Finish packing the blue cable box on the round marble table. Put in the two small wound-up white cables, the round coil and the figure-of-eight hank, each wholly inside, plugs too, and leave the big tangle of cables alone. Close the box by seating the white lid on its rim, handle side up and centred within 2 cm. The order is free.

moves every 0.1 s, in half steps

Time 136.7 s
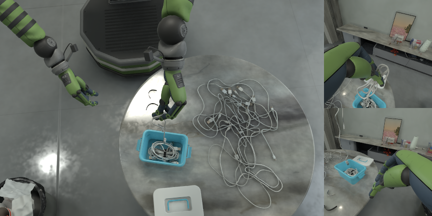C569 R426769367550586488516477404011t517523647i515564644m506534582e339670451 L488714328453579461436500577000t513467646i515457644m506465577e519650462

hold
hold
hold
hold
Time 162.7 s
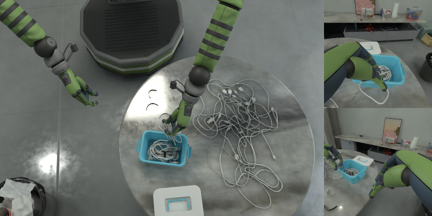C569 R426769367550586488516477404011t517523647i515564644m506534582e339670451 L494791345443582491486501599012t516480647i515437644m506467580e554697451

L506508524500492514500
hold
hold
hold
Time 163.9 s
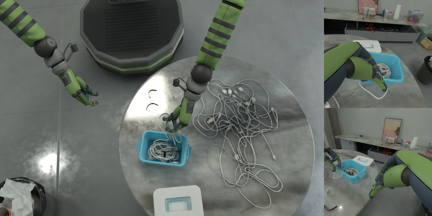C569 R426769367550586488516477404011t517523647i515564644m506534582e339669451 L495792347439579490483500599012t516480647i515437644m506467580e557697452

hold
hold
hold
hold
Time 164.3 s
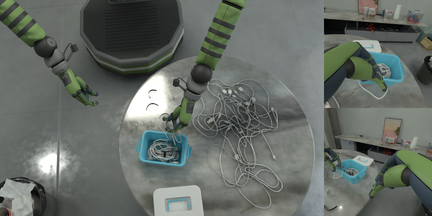C569 R426769367550586488516477404011t517523647i515564644m506534582e339669451 L495792347439579490483500599012t516480647i515437644m506467580e557697452

hold
hold
hold
hold
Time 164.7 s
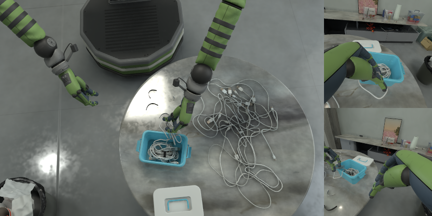C569 R426769367550586488516477404011t517523647i515564644m506534582e339669451 L495792347439579490483500599012t516480647i515437644m506467580e557697452

hold
hold
hold
hold
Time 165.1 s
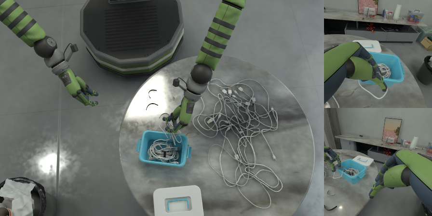C569 R426769367550586488516477404011t517523647i515564644m506534582e339669451 L495792347439579490483500599012t516480647i515437644m506467580e557697452

hold
hold
hold
hold
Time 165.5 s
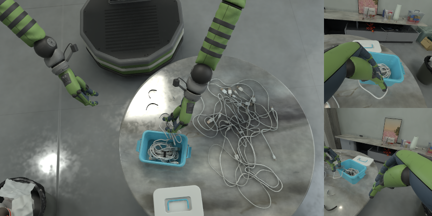C569 R426769367550586488516477404011t517523647i515564644m506534582e339669451 L495792347439579490483500599012t516480647i515437644m506467580e557697452

hold
hold
hold
hold
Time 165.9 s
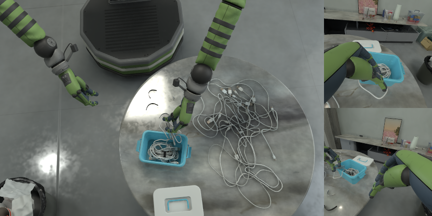C569 R426769367550586488516477404011t517523647i515564644m506534582e339669451 L495792347439579490483500599012t516480647i515437644m506467580e557697452

hold
hold
hold
hold
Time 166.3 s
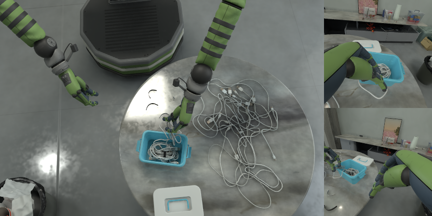C569 R426769367550586488516477404011t517523647i515564644m506534582e339669451 L495792347439579490483500599012t516480647i515437644m506467580e557697452

hold
hold
hold
hold
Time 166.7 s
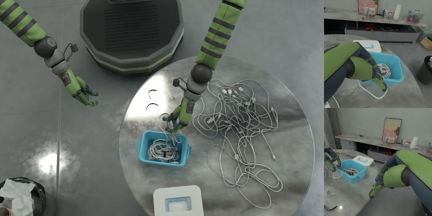C569 R426769367550586488516477404011t517523647i515564644m506534582e339669451 L495792347439579490483500599012t516480647i515437644m506467580e557697452

hold
hold
hold
hold
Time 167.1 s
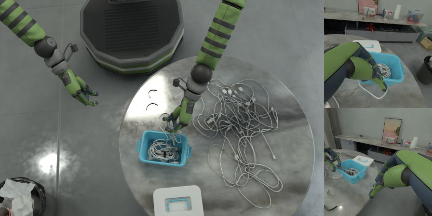C569 R426769367550586488516477404011t517523647i515564644m506534582e339669451 L495792347439579490483500599012t516480647i515437644m506467580e557697452

hold
hold
hold
hold
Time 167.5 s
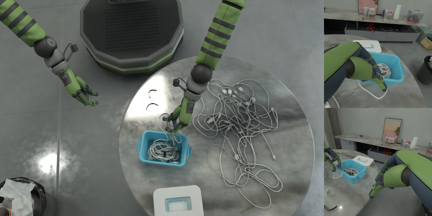C569 R426769367550586488516477404011t517523647i515564644m506534582e339669451 L495792347439579490483500599012t516480647i515437644m506467580e557697452

hold
hold
hold
hold
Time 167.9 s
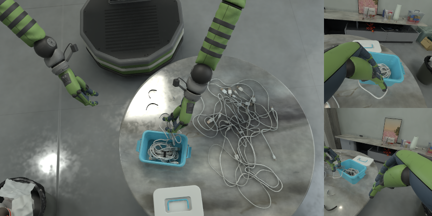C569 R426769367550586488516477404011t517523647i515564644m506534582e339669451 L495792347439579490483500599012t516480647i515437644m506467580e557697452

hold
hold
hold
hold
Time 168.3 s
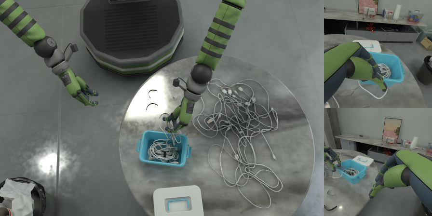C569 R426769367550586488516477404011t517523647i515564644m506534582e339669451 L495792347439579490483500599012t516480647i515437644m506467580e557697452

hold
hold
hold
hold
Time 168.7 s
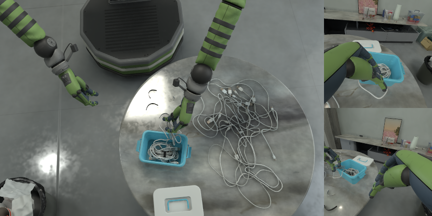C569 R426769367550586488516477404011t517523647i515564644m506534582e339669451 L495792347439579490483500599012t516480647i515437644m506467580e557697452

hold
hold
hold
hold
